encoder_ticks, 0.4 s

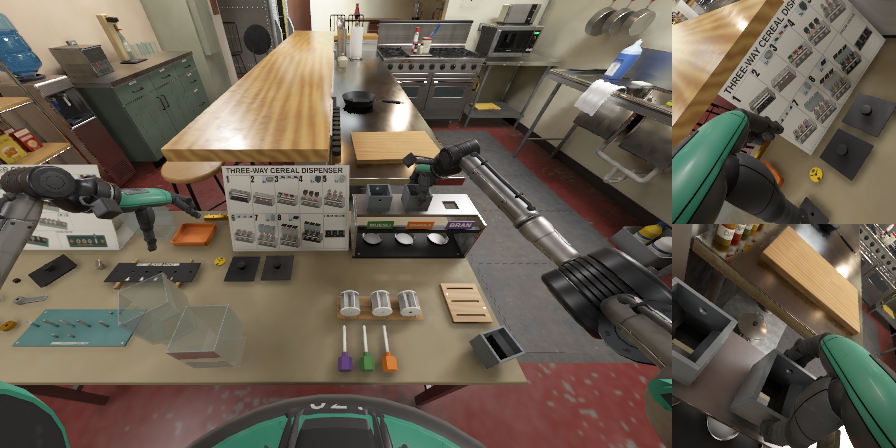R joints 52 32 -41 67 39 -64 20, 650 -258 1013, -1 1 -100, 100 1 -1, 59, tips 15 10 124, 24 85 125, 7 85 125, -10 43 56, -22 42 51. L joints 6 50 12 106 65 -79 -19, 454 385 1066, 1 1 -100, -90 43 0, 96, tips 15 12 123, 21 -106 124, 4 -106 125, -13 -107 122, -28 -104 102. Torso joints 396. Base. Head 0 45. Camera 87 0 1457, 70 0 -71, 0 -100 0
2645,2407,1584,2815,2489,1318,2274,59,15,10,124,24,85,125,7,85,125,-10,43,56,-22,42,51,2112,2612,2186,3258,2784,1146,1830,96,15,12,123,21,-106,124,4,-106,125,-13,-107,122,-28,-104,102,396,0,0,2048,2047,2559

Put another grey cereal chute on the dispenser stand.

2645,2406,1584,2814,2489,1317,2273,74,15,2,124,24,92,125,7,92,125,-10,42,57,-21,41,51,2112,2612,2186,3258,2784,1146,1830,96,15,12,123,21,-106,124,4,-106,125,-13,-107,122,-28,-104,102,396,0,0,2048,2046,2558
